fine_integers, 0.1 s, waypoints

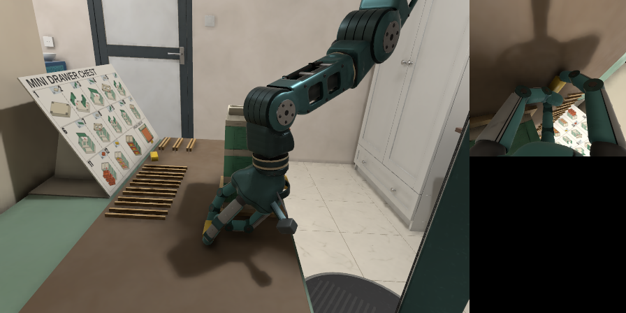R 236 464 24, 44 35 -83, 65 51 56, 38, tips 0 17 125, 28 16 155, -28 16 155. Base. Camera -42 783 345, 57 -73 -38, -77 -63 5
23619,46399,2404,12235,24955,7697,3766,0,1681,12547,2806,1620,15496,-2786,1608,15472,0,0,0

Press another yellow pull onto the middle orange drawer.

23610,46309,2458,12201,24911,7707,2357,0,1673,12562,1678,962,15186,-1781,1035,15217,-1,-3,-2
